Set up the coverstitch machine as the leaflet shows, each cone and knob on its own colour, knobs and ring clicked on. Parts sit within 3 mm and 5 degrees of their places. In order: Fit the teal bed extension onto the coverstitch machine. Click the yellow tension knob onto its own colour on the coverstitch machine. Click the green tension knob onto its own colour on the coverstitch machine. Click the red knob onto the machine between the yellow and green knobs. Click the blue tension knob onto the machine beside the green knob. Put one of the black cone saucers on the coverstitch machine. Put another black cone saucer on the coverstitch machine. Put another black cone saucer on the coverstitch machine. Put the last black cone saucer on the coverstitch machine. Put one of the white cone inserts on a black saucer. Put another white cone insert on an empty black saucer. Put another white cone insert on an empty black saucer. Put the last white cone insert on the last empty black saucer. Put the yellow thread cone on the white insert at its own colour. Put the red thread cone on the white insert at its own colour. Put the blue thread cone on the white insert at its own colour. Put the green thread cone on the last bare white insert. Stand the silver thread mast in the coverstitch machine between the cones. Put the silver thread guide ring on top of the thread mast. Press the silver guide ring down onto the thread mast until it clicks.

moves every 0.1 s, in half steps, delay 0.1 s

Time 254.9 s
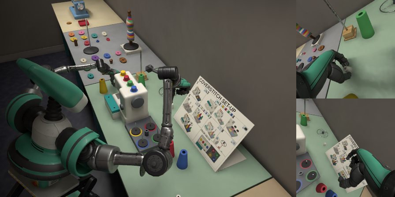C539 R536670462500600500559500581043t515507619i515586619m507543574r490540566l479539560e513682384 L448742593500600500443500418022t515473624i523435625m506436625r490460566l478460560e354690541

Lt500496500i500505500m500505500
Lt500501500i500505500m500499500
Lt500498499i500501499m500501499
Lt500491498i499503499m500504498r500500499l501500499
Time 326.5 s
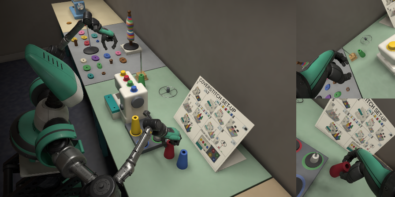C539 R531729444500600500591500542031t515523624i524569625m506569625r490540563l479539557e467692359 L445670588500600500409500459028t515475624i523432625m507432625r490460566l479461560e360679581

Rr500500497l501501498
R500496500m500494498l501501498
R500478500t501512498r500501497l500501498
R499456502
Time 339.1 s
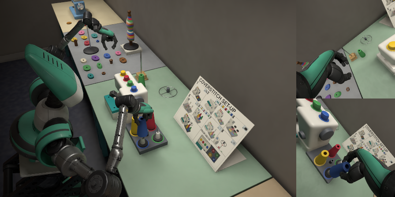C539 R497700456500600500568500573030t515523624i524567626m506569625r490542556l478542551e467683359 L445670588500600500409500459028t515475624i523432625m507432625r490460566l479461560e359679581

R499538504
R499556504
R500562503
R499562502
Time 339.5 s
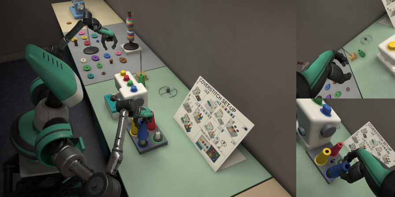C539 R497707457500600500568500573030t515523624i524567626m506569625r490542556l478542551e466685359 L445670588500600500409500459028t515475624i523432625m507432625r490460566l479461560e359679581

R500554500
R498540499
R498526499
R500512500t503518496i498490497r500501499
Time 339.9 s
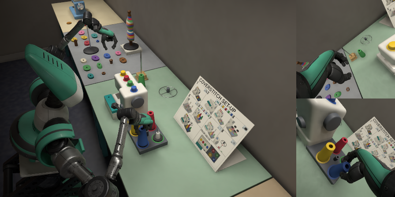C539 R497719457500600500568500573030t515523624i524567626m506569625r490542556l478542551e465689357 L445670588500600500409500459028t515475624i523432625m507432625r490460566l479461560e359679581

R500504500
hold
hold
Rt501509498i499495499m500496499 Lt500506500i500494500m500494500
Rt500501500i501500500m500500501 Lt500511500i500489500m500489500
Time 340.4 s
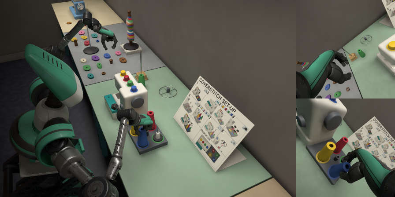C539 R497720457500600501568499573030t515522624i524567625m506568625r490543556l478542551e465689356 L445670588500600500409500459028t515475624i523432625m507432625r490460566l479461560e359679581

Rt500499500i500501500m500501500 Lt500510500
Rt500499500i500502500m500502500
Rt500498500i499502500m500502499
Rt500498500i500503500m500503500
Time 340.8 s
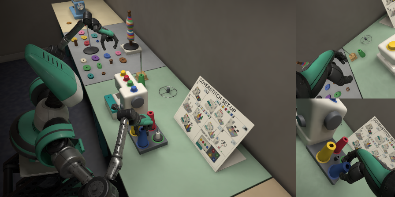C539 R497720457500600501568500573035t515520624i524569626m506570625r490543556l478542551e465689356 L445670588500600500409500459049t515485624i523421625m507421625r490460566l479461560e359679581

Rt500494500i500508500m500506500r500499504l500499503
Rt500496500i500507500
Rt500499500r500498507l501498506
hold
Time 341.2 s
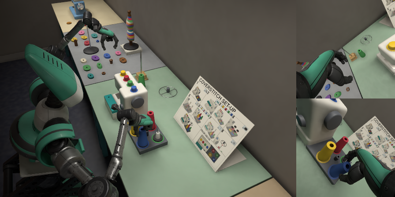C539 R497720457500600500568500573046t515516624i524576626m506576625r490542559l478541554e465689356 L445670588500600500409500459050t515486624i523421625m507421625r490460566l479461560e359679581

Rr500500504l500500503
Rr500500502l500500502
R500498500r500500502l500500502
R500496500
R500484500r500500502 L507506501
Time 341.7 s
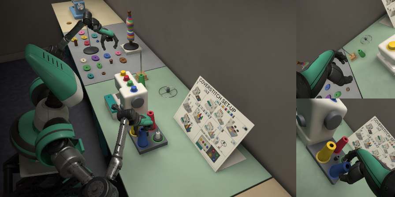C539 R497720457500600500568500573045t515517624i524577626m506577625r490541564l478540558e465689356 L445670588500600500409500459050t515486624i523421625m507421625r490460566l479461560e359679581

R498468499 L521520500
R501448498500502500500 L538536501
R508432496500504500500e511474512 L548546502
R519418493500508500500e510470516 L557554504
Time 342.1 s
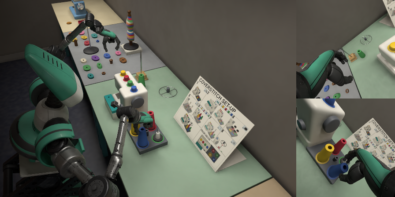C539 R497714457500600500568500573045t515517624i524577626m506577625r490541566l479540559e465688357 L449674588500600500409500459050t515486624i523421625m507421625r490460566l479461560e361679581

R530408486498514499500e513468522 L567564504
R542404481500522500500e515468526 L574570502
R551404477500526500500e517466530 L578574503
R555408475500528500500e514466527 L578572503
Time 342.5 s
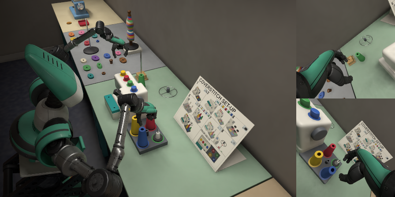C539 R501699455500600500573500568045t515517624i524577626m506577625r490541566l479540559e468682361 L460685589500600500409500459050t515486624i523421625m507421625r490460566l479461560e366681581

R555412475500526500500 L577572505
R552424476500524500500 L574572502
R545436481498522499500 L573568504
R537448484498520499500 L566560503
